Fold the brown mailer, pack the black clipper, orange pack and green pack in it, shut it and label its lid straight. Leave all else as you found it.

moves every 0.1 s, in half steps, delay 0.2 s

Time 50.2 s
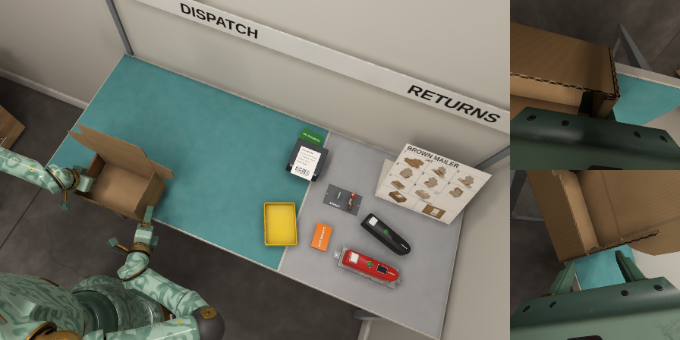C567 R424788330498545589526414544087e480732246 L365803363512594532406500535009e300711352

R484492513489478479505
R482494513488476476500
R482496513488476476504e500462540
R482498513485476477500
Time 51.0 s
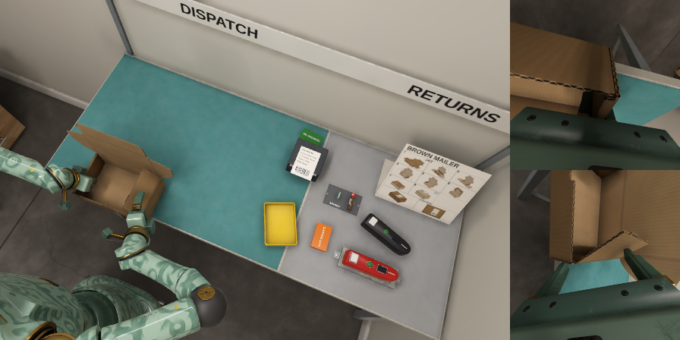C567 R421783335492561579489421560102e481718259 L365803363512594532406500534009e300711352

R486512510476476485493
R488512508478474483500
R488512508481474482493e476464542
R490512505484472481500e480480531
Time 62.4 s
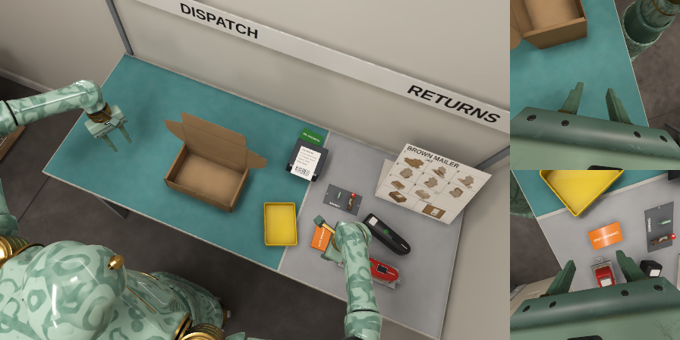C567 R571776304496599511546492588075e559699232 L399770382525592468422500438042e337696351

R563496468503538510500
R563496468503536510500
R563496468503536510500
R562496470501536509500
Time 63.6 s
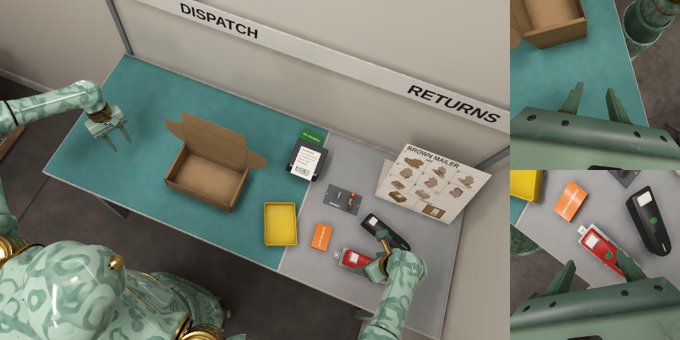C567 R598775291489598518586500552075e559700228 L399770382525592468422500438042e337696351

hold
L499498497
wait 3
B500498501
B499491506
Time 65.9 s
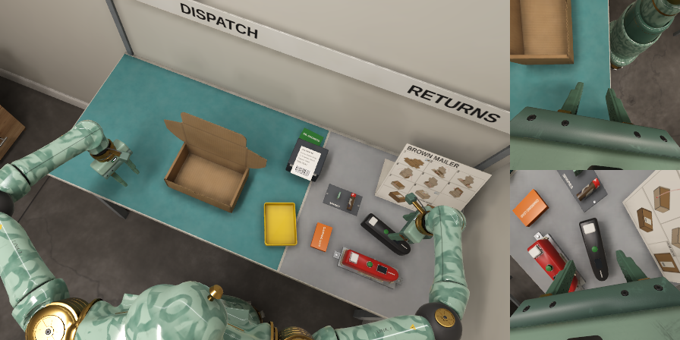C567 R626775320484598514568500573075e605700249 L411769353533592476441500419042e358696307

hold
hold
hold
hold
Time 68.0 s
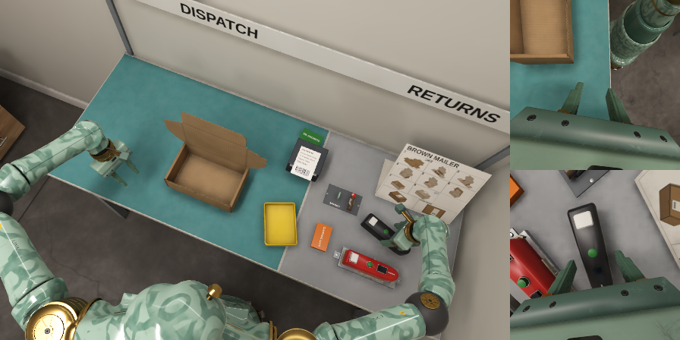C567 R627796318485598514569500573069e603707255 L410770353533591476441500419042e358696307

hold
hold
R501498498500500500494
hold
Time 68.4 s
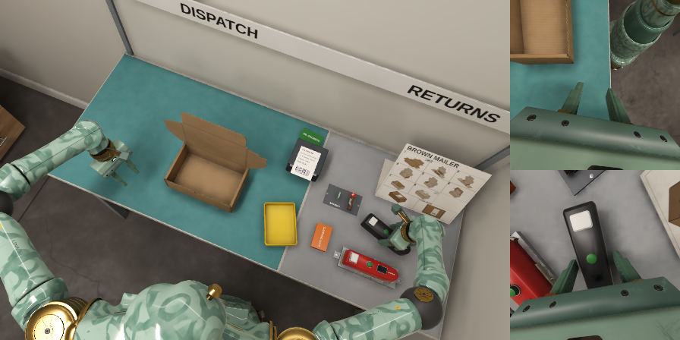C567 R627800319485598514568500573065e602710257 L410770353533591476441500419042e358696307

R500500500500500500494
hold
R498498499500500500494
hold
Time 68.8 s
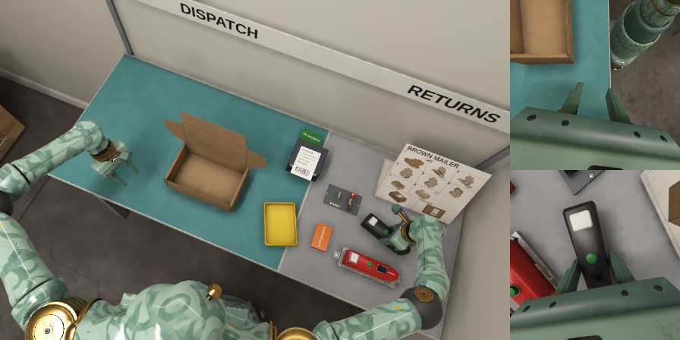C567 R627800319485598514568500573053e602710258 L410770353533591476441500419042e358696307

R501498498500500500494
hold
hold
hold
hold
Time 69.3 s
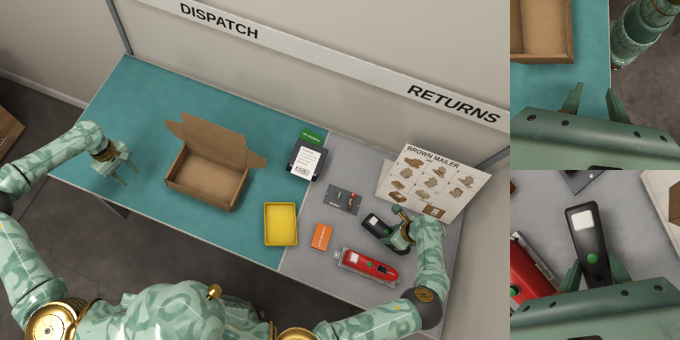C567 R627800319485598514568500573047e602710257 L410770353533591476441500419042e358696307

hold
hold
R499496497
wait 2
R500498500
R500492500
R500464500
R500434500
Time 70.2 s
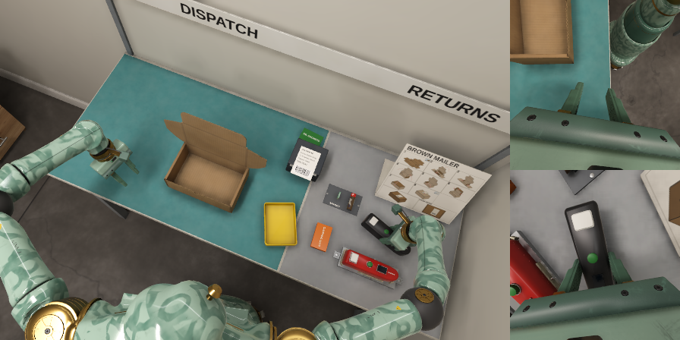C567 R627800318485598514568500573047e602710257 L410770353533591476441500419042e358696307

R498416499
R498416499
R497418503
R495424507
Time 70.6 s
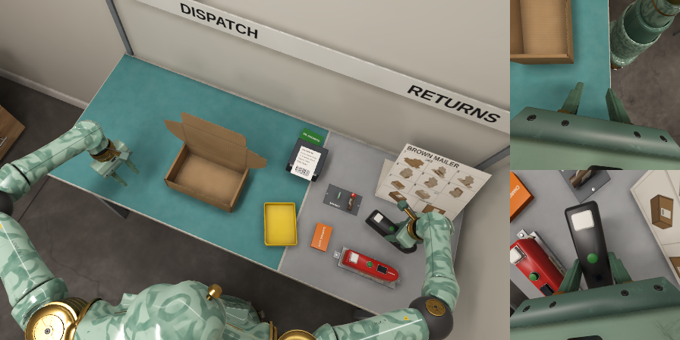C567 R627787318485598514568500573047e604705252 L410770353533591476441500419042e358696307

R495450507
hold
hold
hold
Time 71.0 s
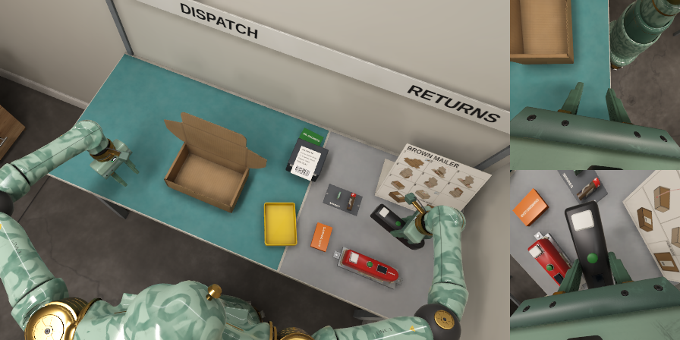C567 R626774319485598514568500573047e605701248 L410770353533591476441500419042e358696307

hold
hold
hold
R498498499
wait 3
B500503497
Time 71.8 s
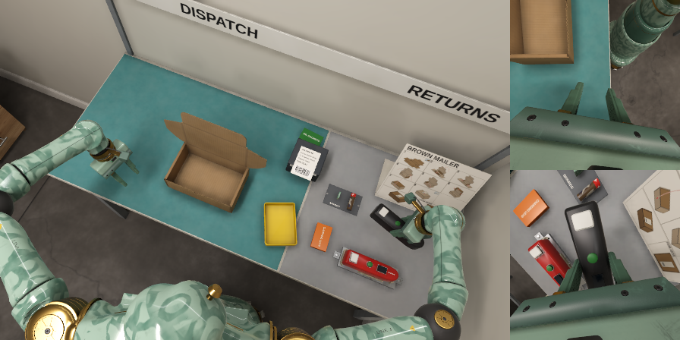C567 R626775319485598514568500573047e605701248 L410770353533591476441500419042e358696307

B501512490
B503525480
B506539470
B507549462
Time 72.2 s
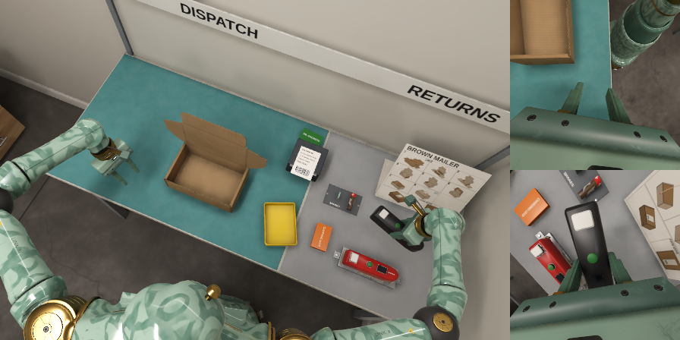C567 R625775317485598514570501572047e604701247 L410769354532592476440500420042e357696308

B508555457
B509558454
B510559454
B509555456
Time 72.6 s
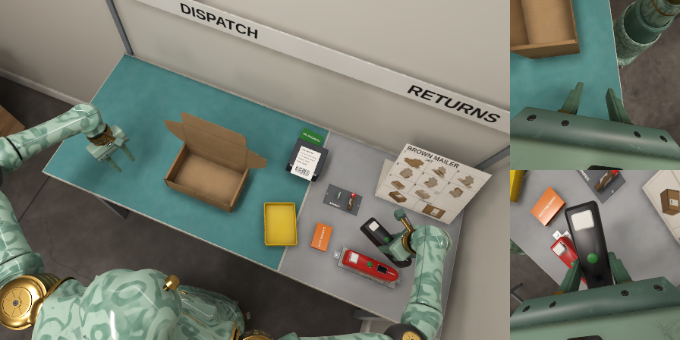C567 R613775304487598516577500563047e587701238 L404770366529591472431500427042e348696325

B507548462
B505538470
B503526480
B502512490
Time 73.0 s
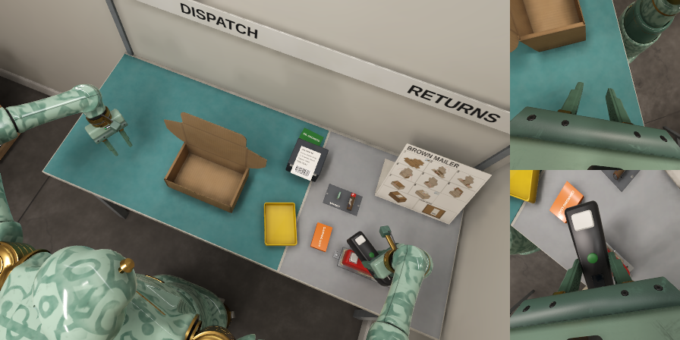C567 R600774293489598517585500553047e565701229 L400770379526591469423500436042e339696346

hold
hold
hold
hold
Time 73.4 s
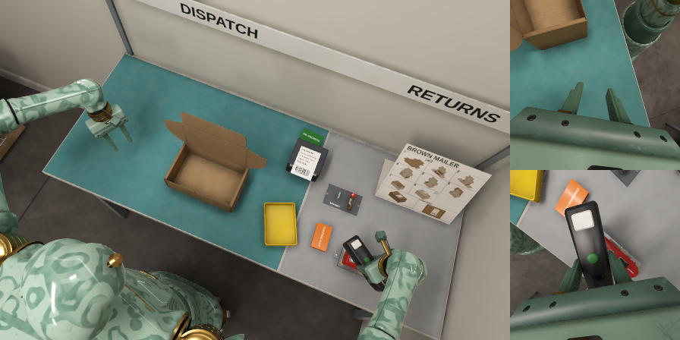C567 R598775290489598517586500551047e558701227 L400770382525591468421500439042e337696352

hold
hold
R501498498502500501500
hold
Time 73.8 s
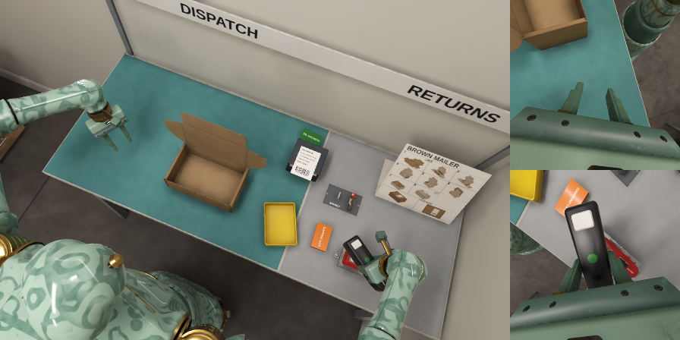C567 R598775290489598517586500551047e558701227 L400770382525591468421500438042e337696352

hold
hold
R461496520500494500500
R421494541500490500500
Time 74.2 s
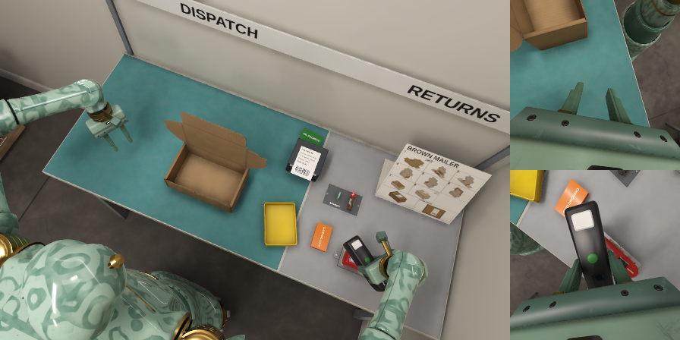C567 R598775290489598518586500551047e558701227 L400770382525591468421500438042e337696352

R400492550500486500500
R401494549500486500500
R403496549501486503500
R403496549501486503500
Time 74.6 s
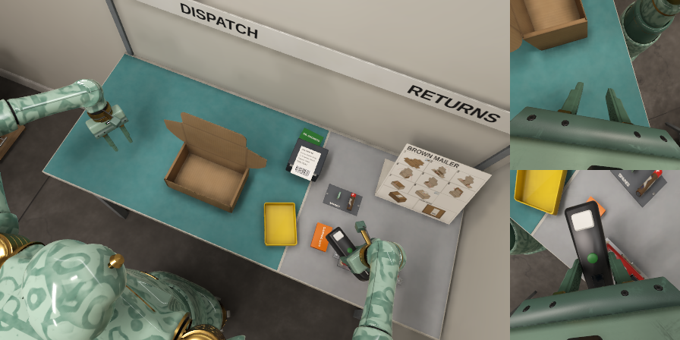C567 R582774298488598517582500558047e558701226 L400770382525591468421500438042e337696352

R401494549499486502500e503490533
R401494549500488500500e502486541
R403494549502488501500
R404494547502486501500
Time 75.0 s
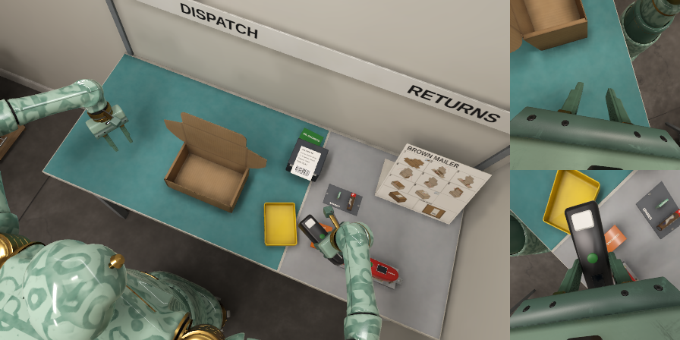C567 R562774309486598516576500565047e558700230 L400770382525591468421500439042e337696352

R404494547499486502500
R403494549499486502500
R403494549500486500500
R404494547502486501500e485490575
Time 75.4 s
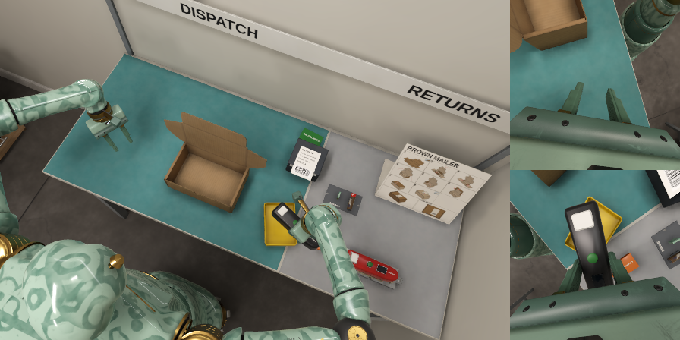C567 R541773319485598514569500572047e558698241 L400770382525591468421500439042e337696352

R405496548502486501500e480486578
R405498550500486500500
R406500553500488500500
R408502553502488501500
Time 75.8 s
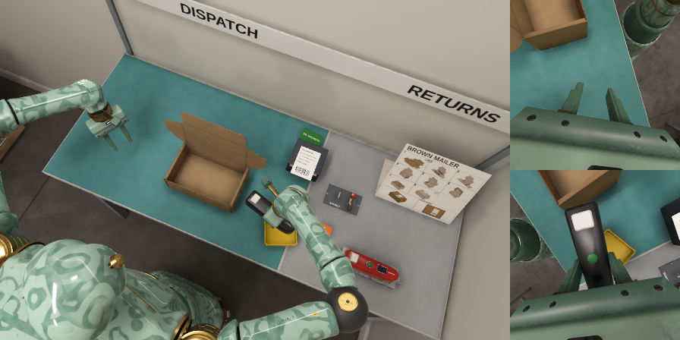C567 R521772330484598513562500579047e555696256 L400770382525591468421500438042e337696352

R407502555502486501500
R408504553499486502500
R408502553500488500500
R408502553502488501500e441502574
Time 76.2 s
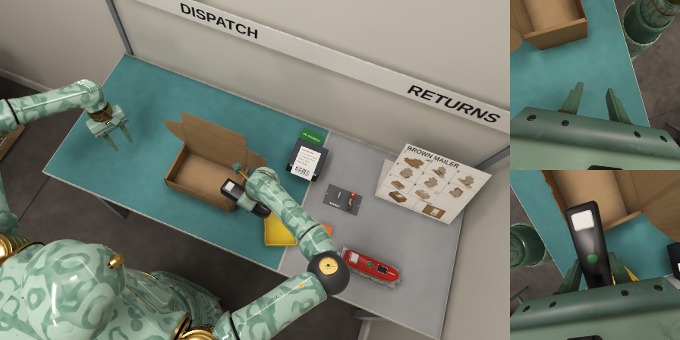C567 R501774341483598511554500584047e547696274 L400770382525591468421500438042e337696352

R407504555502486501500e432506573
R409502556502486501500e427510569
R409502556502486501500e423514563
R415502550502488501500
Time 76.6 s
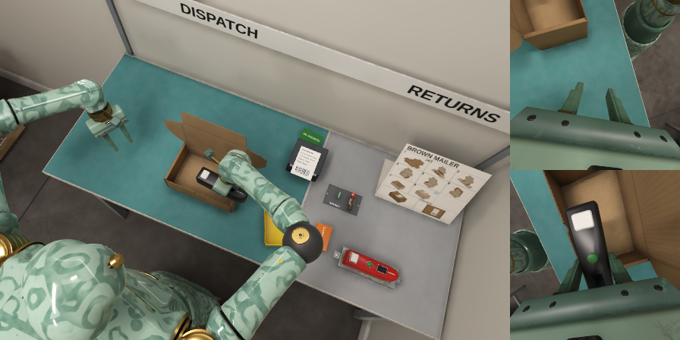C567 R482775353482598509545501589047e534698291 L400770382525591468421500438042e337696352

R448500532
R481498512
hold
hold
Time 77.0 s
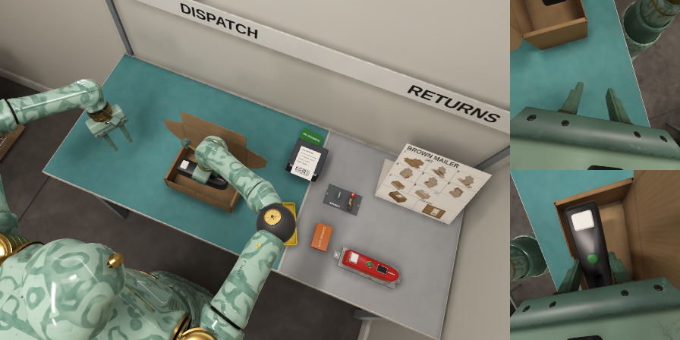C567 R467776362481598508539500592047e520701302 L400770382525591468421500439042e337696352

hold
hold
R503498499
hold
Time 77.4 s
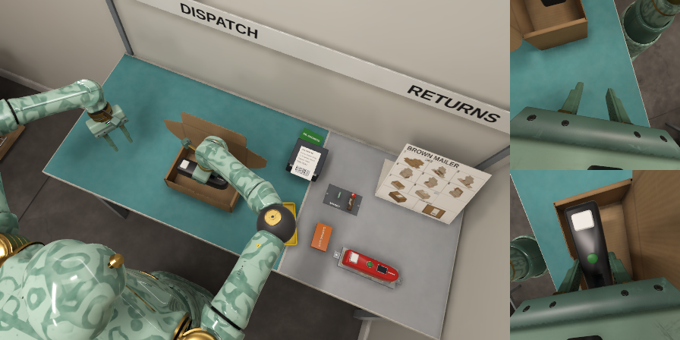C567 R467776362481598508539500592047e520701302 L400770382525591468421500438042e337696352

R503496499
hold
hold
hold
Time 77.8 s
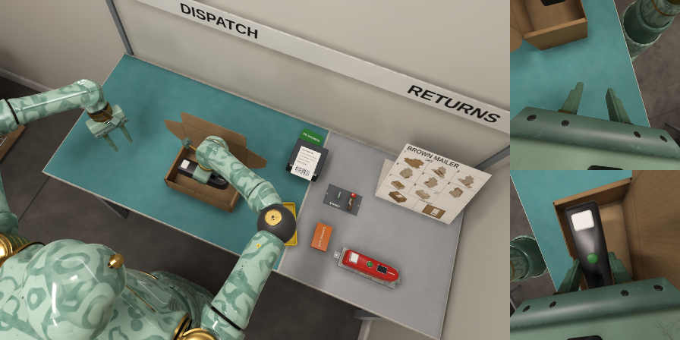C567 R468776362481598508539500592047e520701302 L400770382525591468421500438042e337696352

R501528498
R501556498
R499572497
R498568499
R501558498
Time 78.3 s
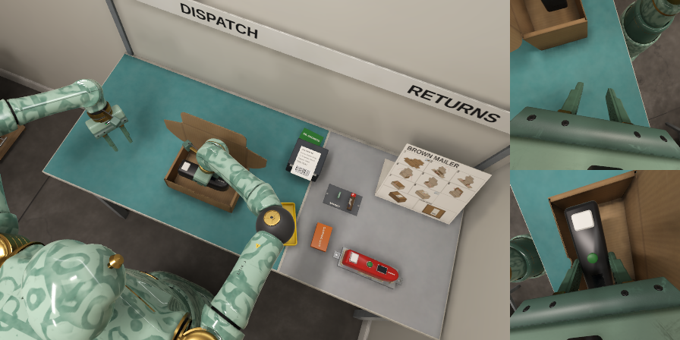C567 R468782362481598508539500592047e519705302 L400770382525591468421500438042e337696352

R501546498
R500540500
R498534499e489518502
R501518498e495506502
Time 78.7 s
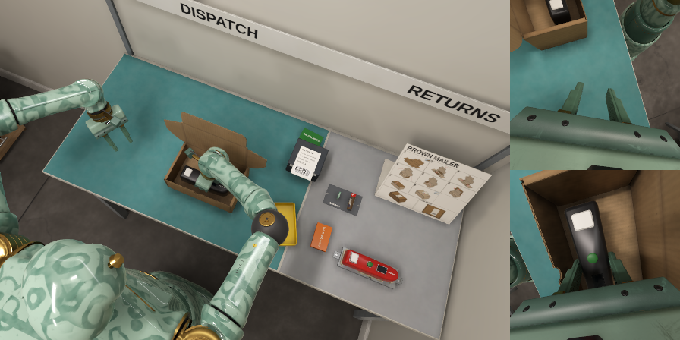C567 R468795362481598508539500592047e517714302 L400770382525591468421500438042e337696352

R501504498500500500514
R501500498
hold
hold
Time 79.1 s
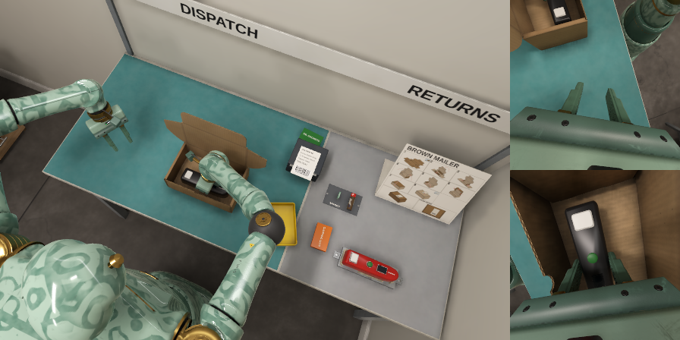C567 R468799362481598508539500592051e515716303 L400770382525591468421500438042e337696352

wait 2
R500492500
R500464500
R501432498
R501414498
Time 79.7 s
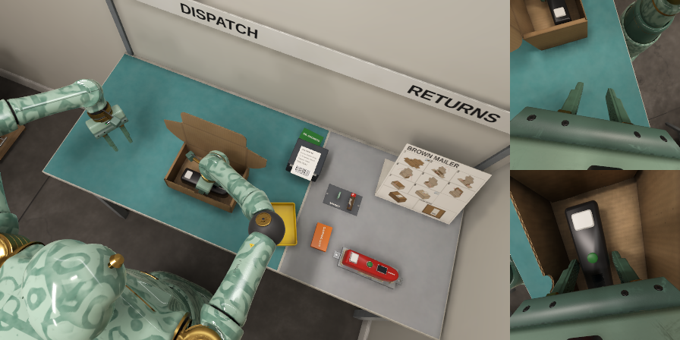C567 R468799362481598508539500592061e515716303 L400770382525591468421500438042e337696352

R506418496500500500509
R541448481
R580478463499498502518e568478455
R601492452500498504500e580486440
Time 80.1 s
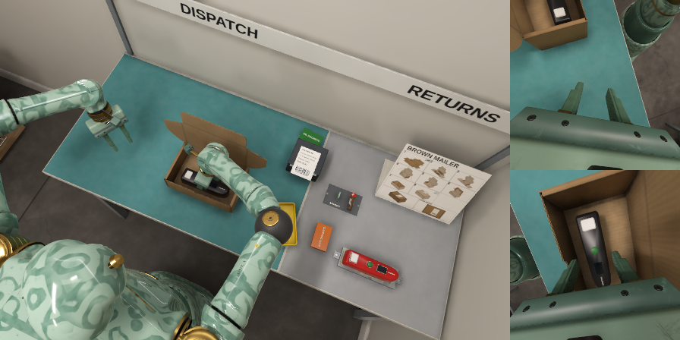C567 R468784361481598509539500592062e519706302 L400770382525591468421500438042e337696352

R604494449501498503509
R602496448501498503500
R601494452499498502510
R603494453499498502500
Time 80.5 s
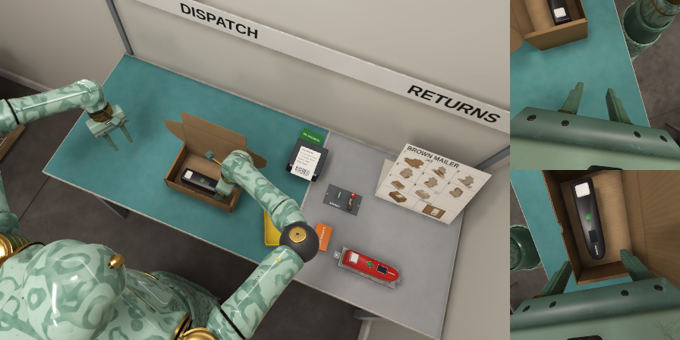C567 R487780353479597509538500592089e535703290 L400770382525591468421500439042e337696352

R603494453501498503507
R602496450
R604496451499500502500e536496430
R604496455499498502500e528496436
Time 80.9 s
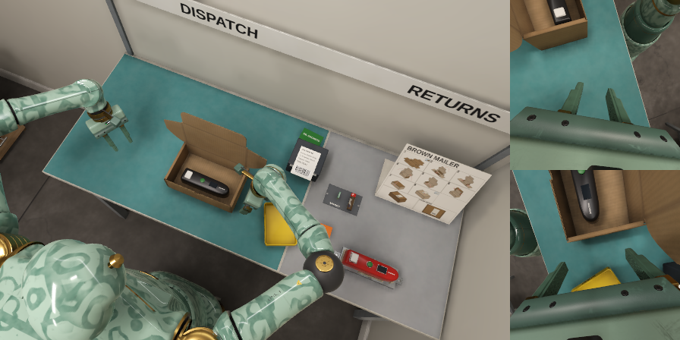C567 R509779343477597510537499593106e548704274 L400770382525591468421500438042e337696352

R603498457501498503500e523502438
R604500455e519504443
R604504455501500503500e514506450
R603502457
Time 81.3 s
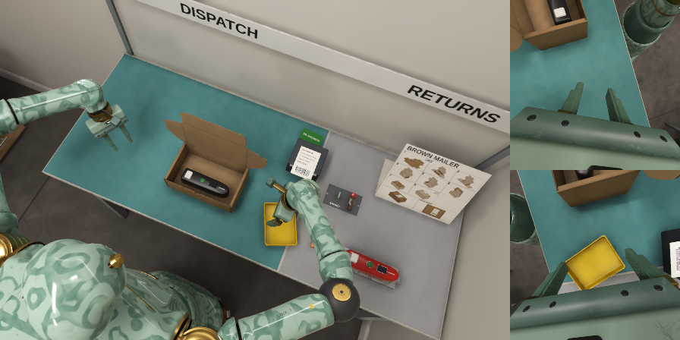C567 R531778333475596510536500593106e554703259 L400770382525591468421500438042e337696352

R603502457499498502500
R604502455499498502500
R603504457
R598516460502500501500
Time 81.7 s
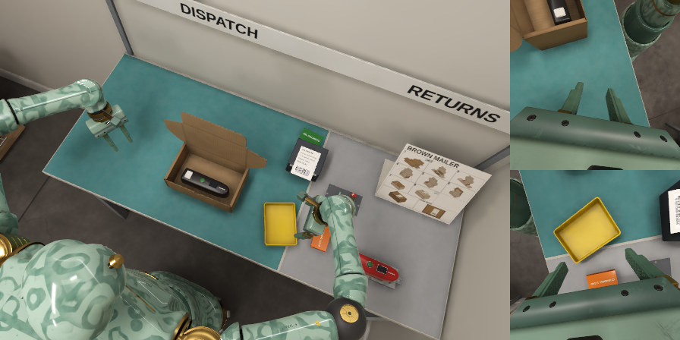C567 R553779324473596510535500594106e557705250 L400770382525591468421500438042e337696352

R586532464501500503500
R544564480
R501586498e490534526
R485562505
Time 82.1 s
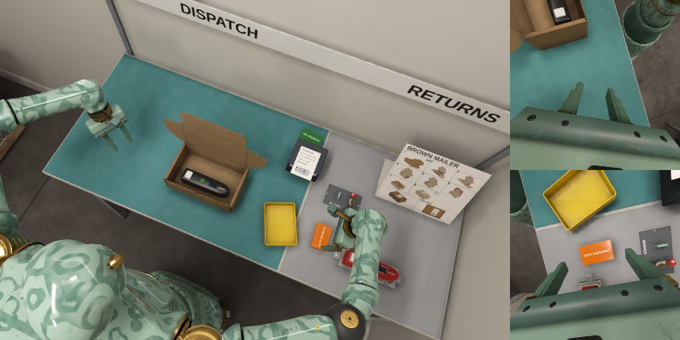C567 R573783315471595511534500594106e557709249 L400770382525591468421500438042e337696352

R492522504
R498502499501500498500
hold
hold
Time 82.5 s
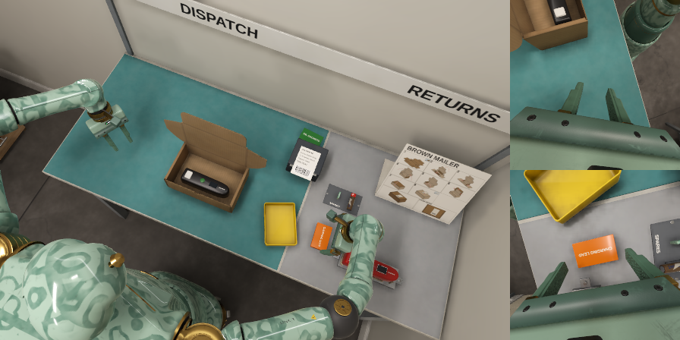C567 R573795315470595510534500594106e555714252 L400770382525591468421500438042e337696352

R495520502500498500500
R490540503500498500497
R489548502500498500500
R490540503
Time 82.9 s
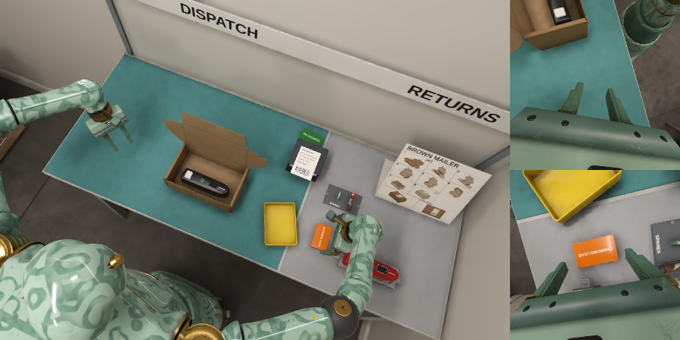C567 R573796315471595510534500594106e555714253 L400770382525591468421500438042e337696352

R493524502
hold
hold
R500500500500500500494
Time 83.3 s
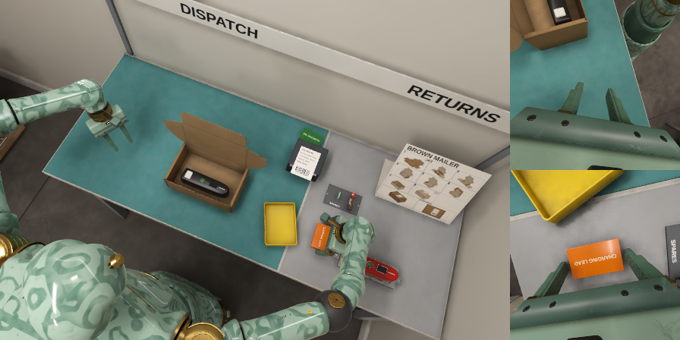C567 R571805316470595510533500594103e553719256 L400770382525591468421500438042e337696352

hold
R500500500500500500494
hold
R500500500500500500494
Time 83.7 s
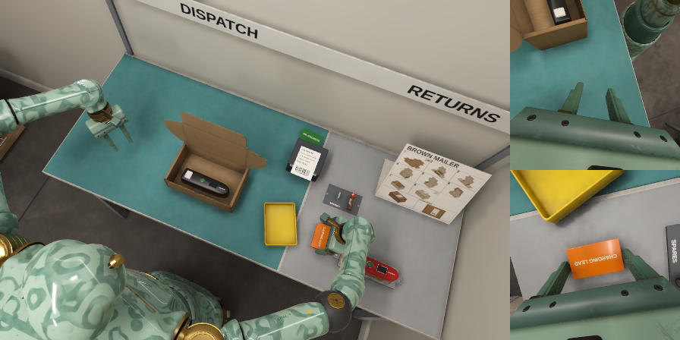C567 R571805316471595510533500594097e553719256 L400770382525591468421500438042e337696352

hold
hold
hold
R500452500500516500494
R500406500500530500500
